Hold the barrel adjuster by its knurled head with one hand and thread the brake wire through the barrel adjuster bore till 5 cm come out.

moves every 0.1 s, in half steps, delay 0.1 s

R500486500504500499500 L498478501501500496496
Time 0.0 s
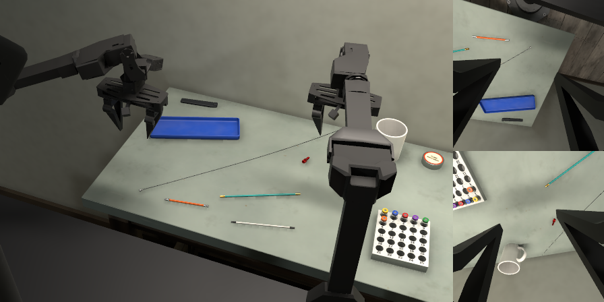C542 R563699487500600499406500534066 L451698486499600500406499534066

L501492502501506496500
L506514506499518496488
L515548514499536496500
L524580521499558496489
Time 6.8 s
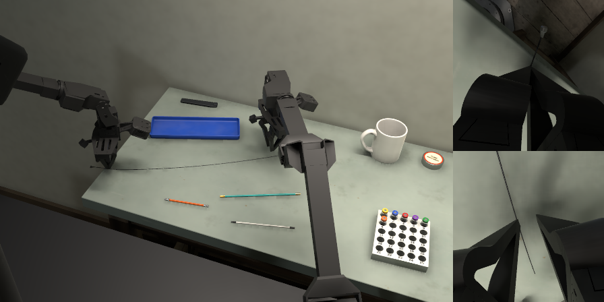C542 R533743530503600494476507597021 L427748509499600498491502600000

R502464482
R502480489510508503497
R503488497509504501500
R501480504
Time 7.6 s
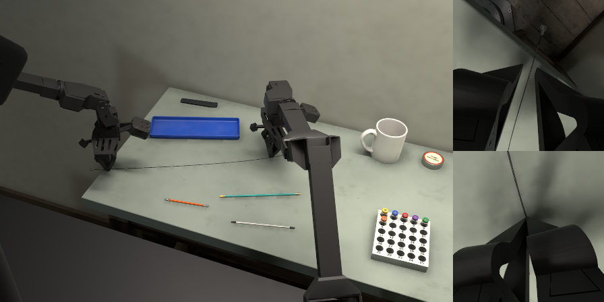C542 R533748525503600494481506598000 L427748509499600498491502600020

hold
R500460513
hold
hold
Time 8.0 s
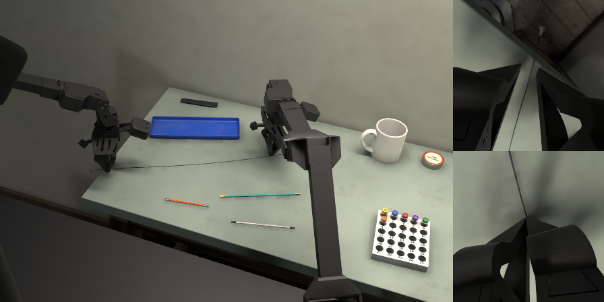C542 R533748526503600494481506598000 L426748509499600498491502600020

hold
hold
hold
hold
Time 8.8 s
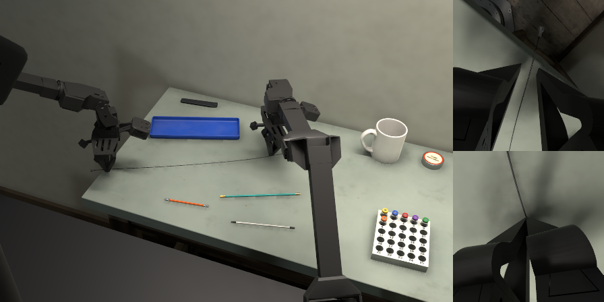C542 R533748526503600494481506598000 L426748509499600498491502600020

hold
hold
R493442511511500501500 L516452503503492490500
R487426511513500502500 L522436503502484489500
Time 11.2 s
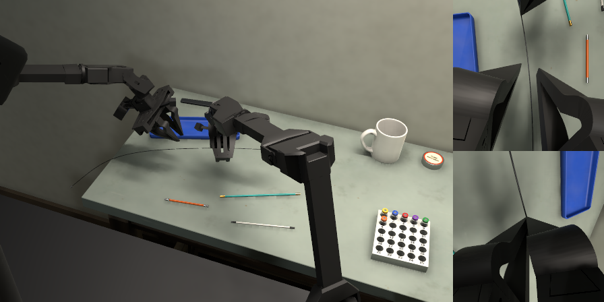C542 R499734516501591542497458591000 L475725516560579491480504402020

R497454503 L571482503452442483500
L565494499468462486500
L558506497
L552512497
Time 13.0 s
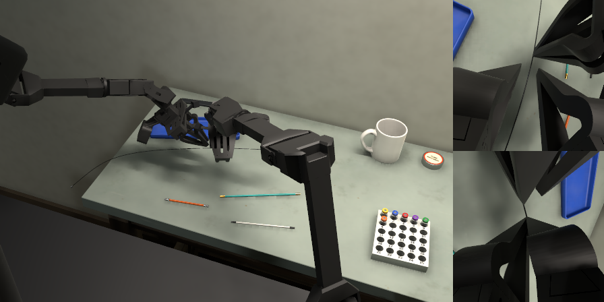C542 R499734516501591542497458591000 L489731516568573491507481402020

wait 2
L508478499501498496497
L503476497501500496500
L499470492
L497464491504502492500
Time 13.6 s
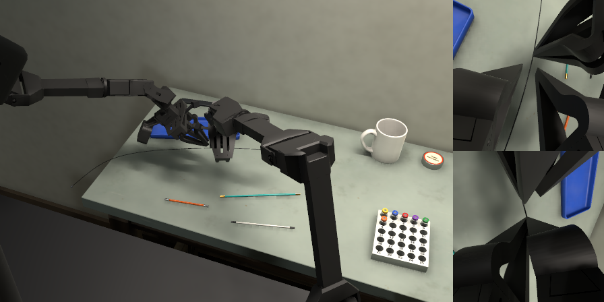C542 R499734516501591542497458591000 L489731516568573491507481402017

L494458489505500490496
L496450489
L499442490
L502436493504500486500
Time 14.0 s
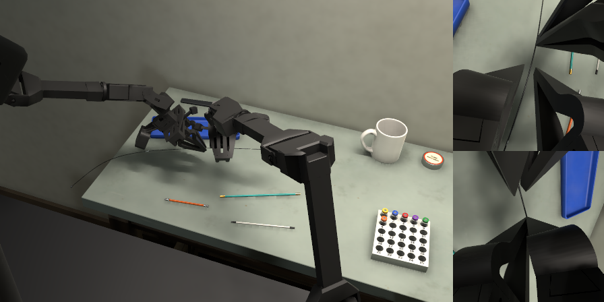C542 R499734516501591542497458591000 L487735514567574491507481402013

hold
hold
hold
L506430500504500488487
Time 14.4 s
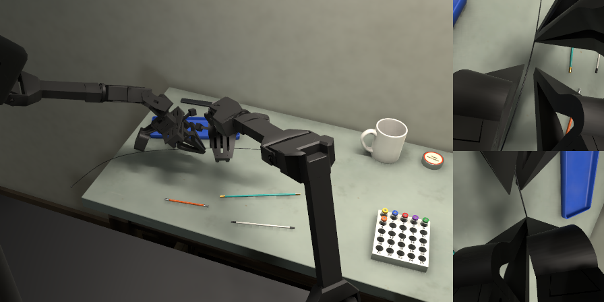C542 R499734516501591542497458591000 L487735513567574491507481402013

hold
hold
hold
hold
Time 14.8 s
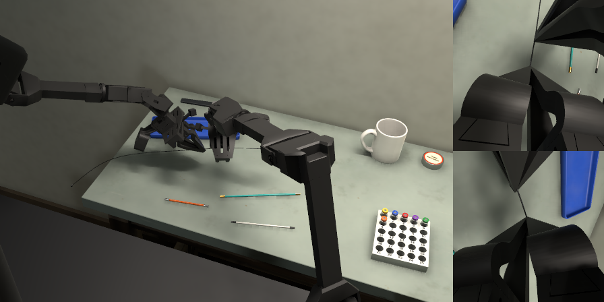C542 R499734516501591542497458591000 L487735513567574491507481402000

hold
hold
hold
hold
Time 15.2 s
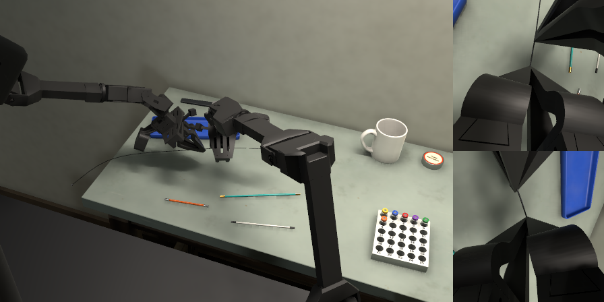C542 R499734516501591542497458591000 L487735513567574491507481402000

hold
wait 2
R498454505510500505520
hold
hold
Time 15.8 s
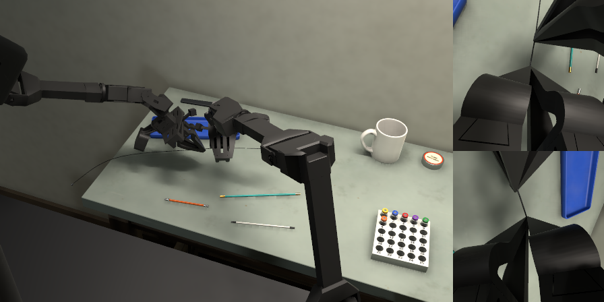C542 R499734516501591542498458591020 L487735513567574491507481402000

hold
R503452501 L506438500
R509450497508500504500 L504450501503500490500
R523442492507500502500 L504456501
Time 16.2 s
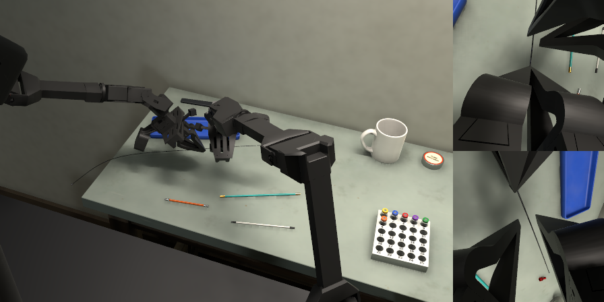C542 R499734515501591542498458591020 L487735513567574491507481402000

R538434487503500503500 L504456501502500493500
R553438488494500502504
R564450495484502501500
R575462502473496501500
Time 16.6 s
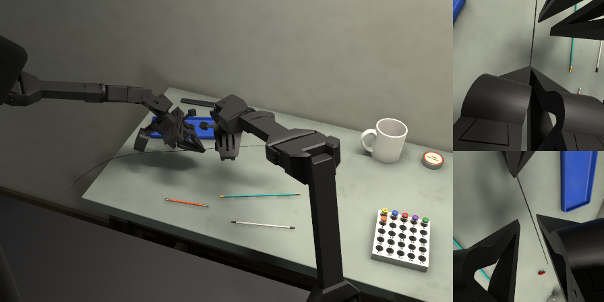C542 R504731513502592538496462592024 L487736513567574490507481402000

R581464515468486500500
R594484521463470498500
R610504524463450496500
R621514526463436498503
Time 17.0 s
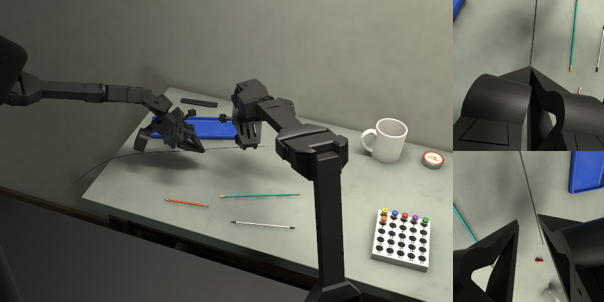C542 R517729514501598520485480597024 L487736513567574490507481402000

R629518530466426499500 L507454502
R629522530469426502500
R622524528472430505500
R610526526479446507500
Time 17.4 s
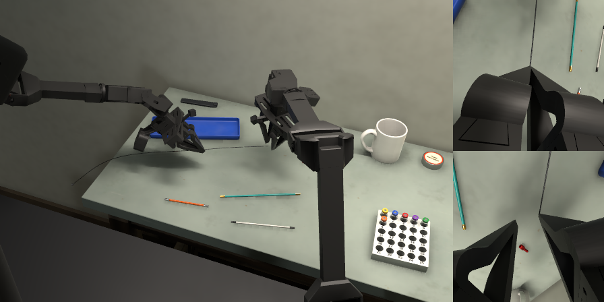C542 R536734518499600499446500584027 L487736513567574490507481402000

R592528523487464506500
R572526518495480504500
R549522513499490503500
R530514507501496502500
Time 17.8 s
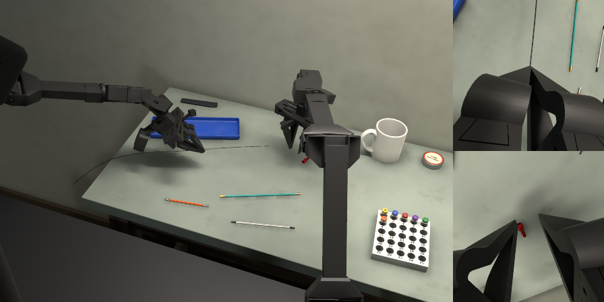C542 R550740521497599489429505571027 L487736513567574490507481402000

hold
hold
hold
hold
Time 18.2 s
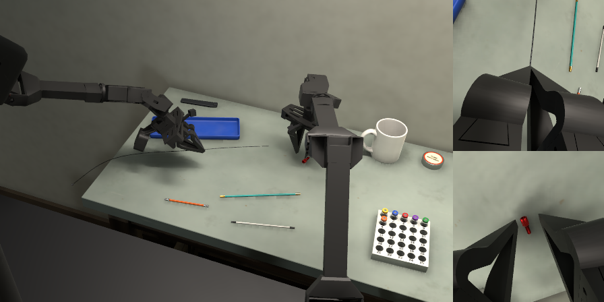C542 R552743521497599488429506570027 L487736513567574490507481402000

R510494509504494501500
R514498510504490501495
R518510509504490501500
R516520505503492501496
R514524504
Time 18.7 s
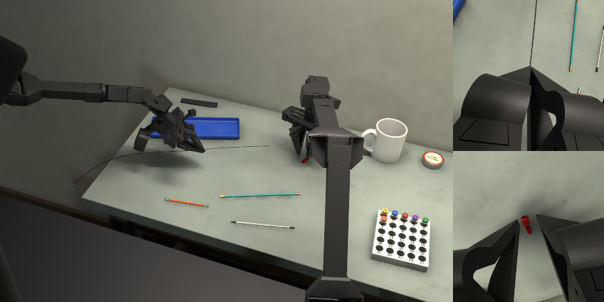C542 R554745521497599488425505566019 L487736513567574490507481402000

R509524501
R504514501
R503504501502500499500
hold
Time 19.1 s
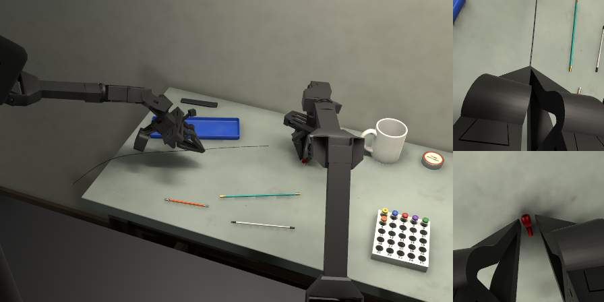C542 R555749522497599488424505565019 L487736513567574490507481402000

hold
R503496501502500499495
hold
R503496501502500499495
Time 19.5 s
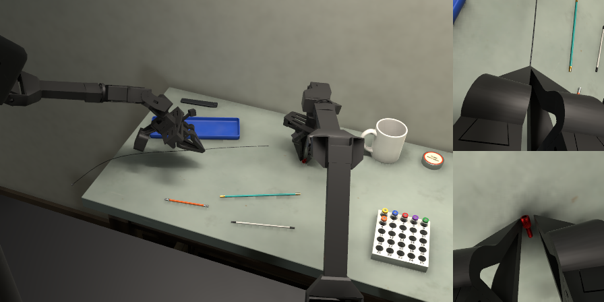C542 R554749522496599488424505565014 L487736513567574490507481402000

R504496499502500499495
hold
R508494497499500498497
hold
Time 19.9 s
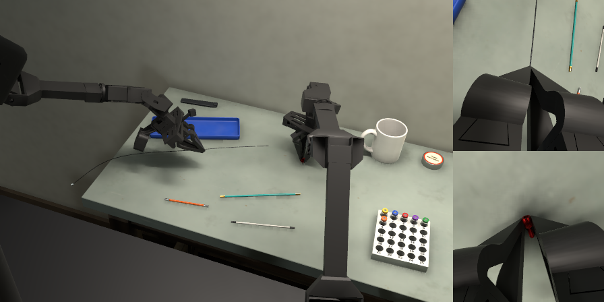C542 R554749522496599489424504565009 L487736513567574490507481402000

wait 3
R499480503502500499500
R488460508504502501500
R477420518511504501500
R464382529520510502500
R452382533530526502500
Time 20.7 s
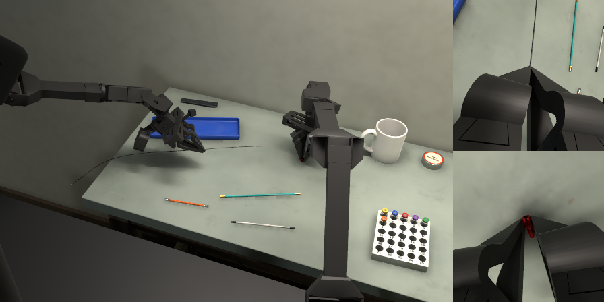C542 R553746522496599488425505566009 L487736513567574490507481402000

R442394535539546504500
R434412537549566507500
R428434537551576512500
R426442538551580519500
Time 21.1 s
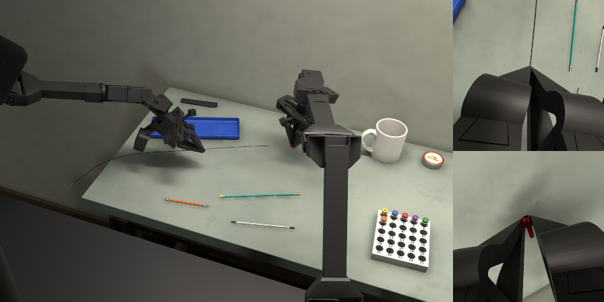C542 R545739526494600504446493584009 L487736513567574490507481402000

R427444535550578523500
R440444529546564522500
R453444524538546519500
R472444516527526512500
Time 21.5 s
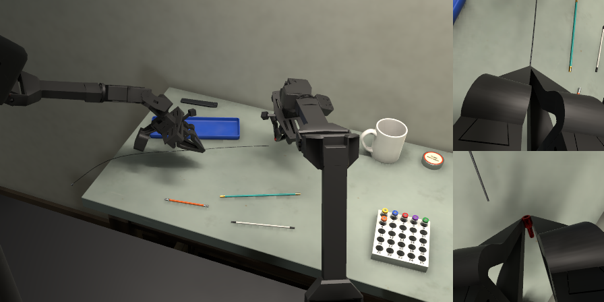C542 R535738531490596528486471595009 L487736513567574490507481402000

hold
hold
hold
R501452496
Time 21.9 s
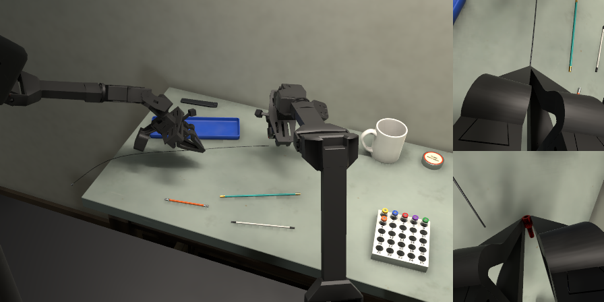C542 R532738532490594533495466594009 L487736513567574490507481402000

R507454485
R514458472
R519460462
R517460463
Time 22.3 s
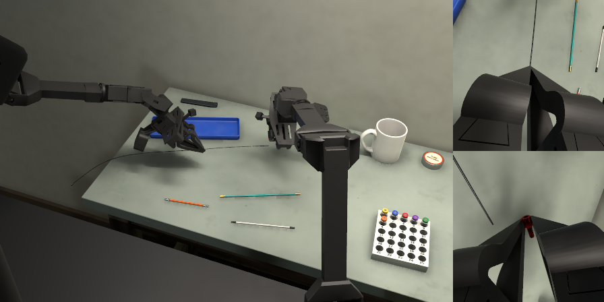C542 R533739528490594533495466594009 L487735513567574490507481402000

R508458468
R501456478
R495456487
R492454496509500501500
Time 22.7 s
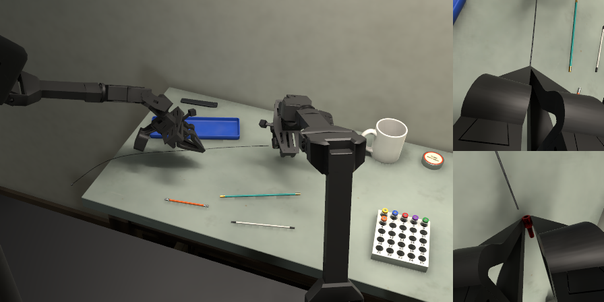C542 R535739523490594534495466594009 L487735513567574490507481402000

hold
R495456504
hold
R498454505
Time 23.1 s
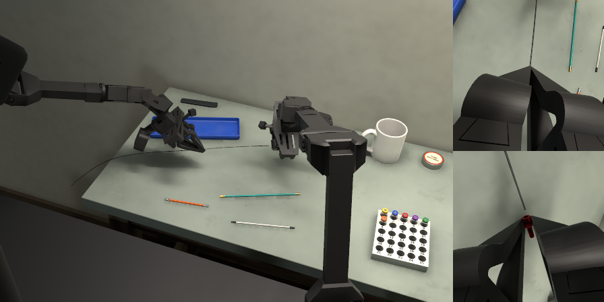C542 R534739522490594534495466594009 L487735513567574490507481402000

R496450506510500499500
R494444506511500496500
R492440507511498496500
R489438506513498494500
R490438508513496494500
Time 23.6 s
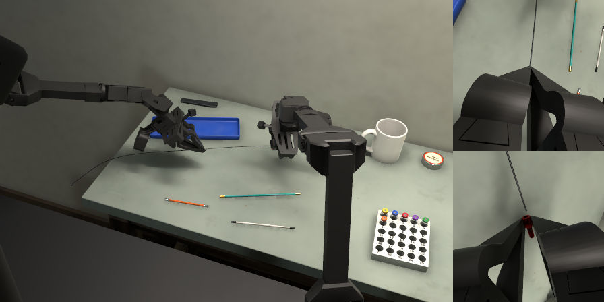C542 R534738521492594533494466594009 L487735513567574490507481402000

R488438508513498494500
R491440510
R493440511512498498500
R496442512
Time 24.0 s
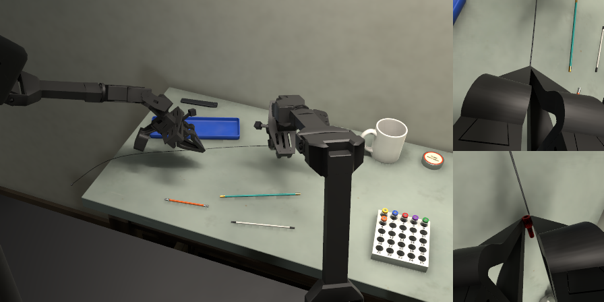C542 R533738521495594533492466594009 L487735513567574490507481402000

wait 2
R496444514
R494446515
R495448516513498500500
R495450516
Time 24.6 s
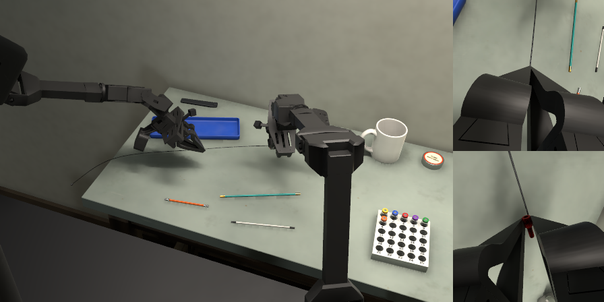C542 R533737521495594534492466594009 L487735513567574490507481402000

R497452516513498500500
R496454514
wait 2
R493454511
R491454510511500501500
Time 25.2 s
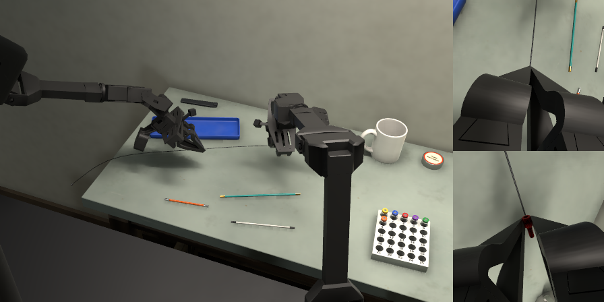C542 R533737522495594534491465593009 L487735513567574490507481402000

R485452507
R484452508
R483450506
R483450506
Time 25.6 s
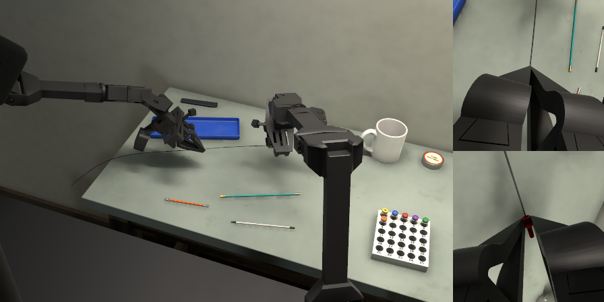C542 R531737521495594534492465593009 L487735513567574490507481402000

R483450506
R481450506 L507460502
R482452508 L511470501
R482456510 L517480501501500496500
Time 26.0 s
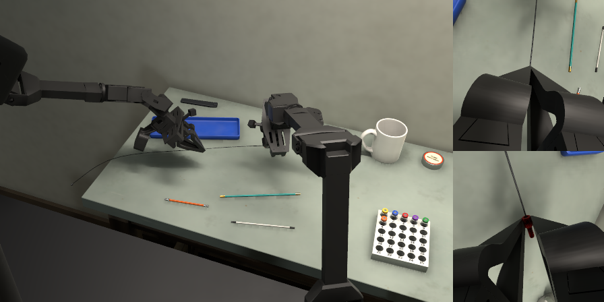C542 R529737521496594534492465593009 L487735513567574490507481402000

R485464511509498501500 L523482500
R487472511 L530486500
R489478510504500501500 L530486500
R491482510 L527484499501500497500
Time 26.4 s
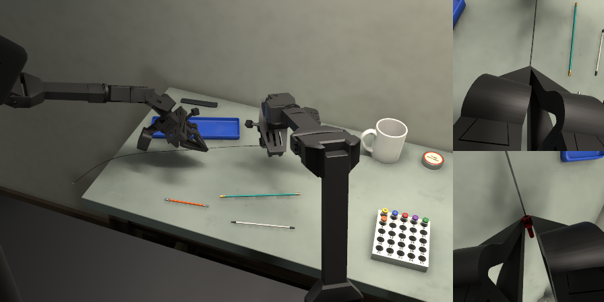C542 R527736521495594535491465593009 L490735514567574490507481402000

R492484509503500501500 L521482499
hold
hold
hold
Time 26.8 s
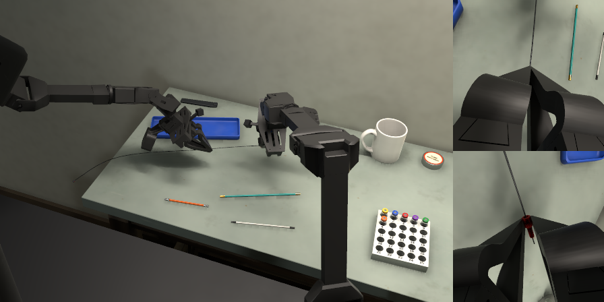C542 R527736521495594534491466594009 L492736514567574491507481402000

hold
hold
hold
hold
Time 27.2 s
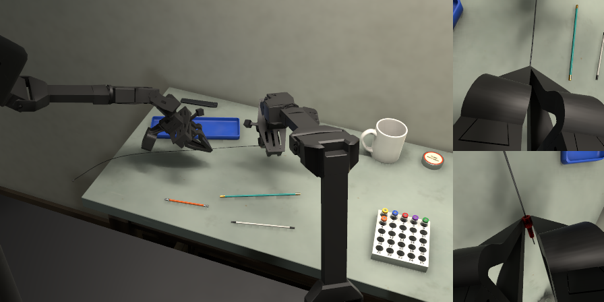C542 R527736521495594534491466594009 L492736514567574491507481402000

R496492506 L512484498
R496502501 L519488500
R496510501502500499500 L530494500
R496520499502500499500 L539500502
R496522499 L543506502
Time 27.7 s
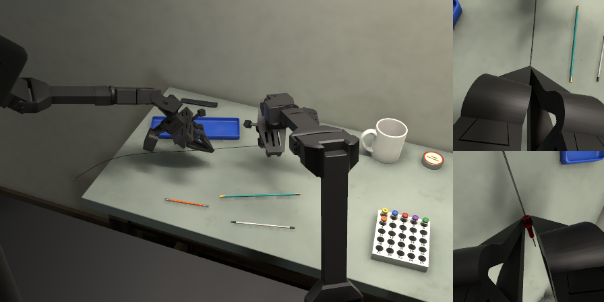C542 R527737521495594534492465593009 L494737514567574491507481402000

R496524499 L545508502
R496524501 L546508504
R496524501 L544506504
R496520501 L539502504
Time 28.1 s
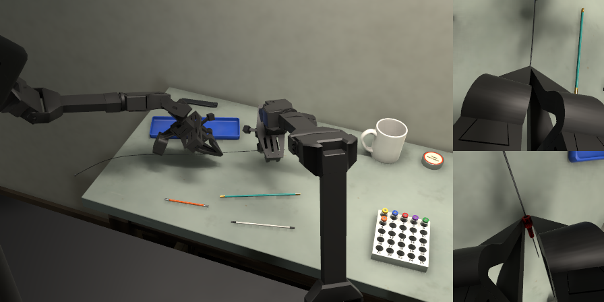C542 R526742521496594534492465593009 L500741515567574491507481402000

R498514501 L532498502
R498508501 L525492500
hold
hold
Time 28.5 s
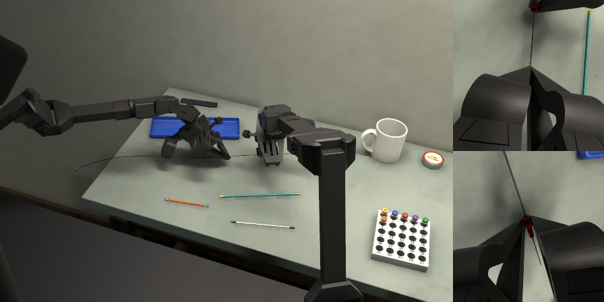C542 R526745521496594534492465593009 L504744516567574491507481402000

hold
hold
hold
L506476498
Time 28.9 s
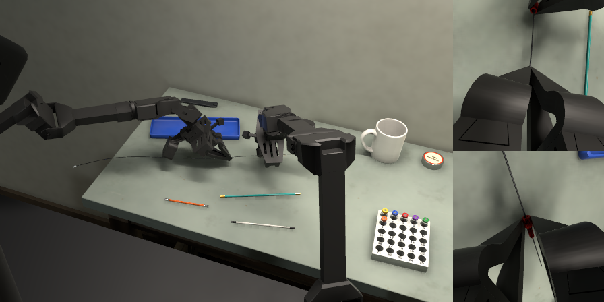C542 R526745521496594534492465593009 L504744516567574491507481402000

hold
hold
R495494504496498499500 L505478496501500497500
R493492504489498498500 L503480497
